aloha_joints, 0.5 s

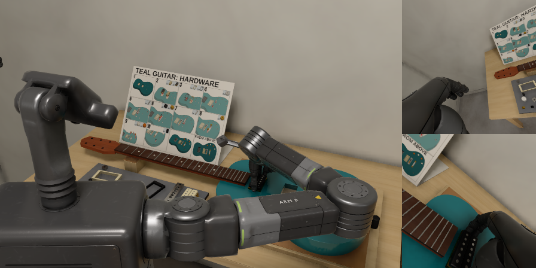R joints 85 82 -82 118 55 -70 65, 462 -416 66, 1 0 -100, 92 -40 1, 64, tips 15 7 125, 23 86 125, 6 86 125, -10 42 56, -22 41 51. L joints 136 51 -67 95 95 -115 46, 389 268 460, 1 -1 -100, -100 0 -1, 96, tips 15 12 123, 21 -106 124, 4 -106 125, -13 -107 122, -28 -104 102. Torso joints 233. Base. Camera -529 -263 817, 86 2 -51, 1 -100 -2
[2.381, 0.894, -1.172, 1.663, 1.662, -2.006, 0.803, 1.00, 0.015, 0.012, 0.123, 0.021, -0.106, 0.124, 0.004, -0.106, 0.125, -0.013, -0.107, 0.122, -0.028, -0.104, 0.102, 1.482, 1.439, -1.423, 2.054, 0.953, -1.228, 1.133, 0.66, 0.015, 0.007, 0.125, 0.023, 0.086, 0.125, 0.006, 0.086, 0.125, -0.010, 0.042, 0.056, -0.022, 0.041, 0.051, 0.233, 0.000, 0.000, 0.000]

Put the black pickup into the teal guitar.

[2.381, 0.894, -1.172, 1.663, 1.662, -2.006, 0.803, 1.00, 0.015, 0.012, 0.123, 0.021, -0.106, 0.124, 0.004, -0.106, 0.125, -0.013, -0.107, 0.122, -0.028, -0.104, 0.102, 1.479, 1.440, -1.424, 2.054, 0.951, -1.226, 1.133, 0.84, 0.015, -0.001, 0.125, 0.024, 0.094, 0.125, 0.006, 0.096, 0.125, -0.010, 0.039, 0.059, -0.022, 0.040, 0.055, 0.233, 0.000, 0.000, 0.000]
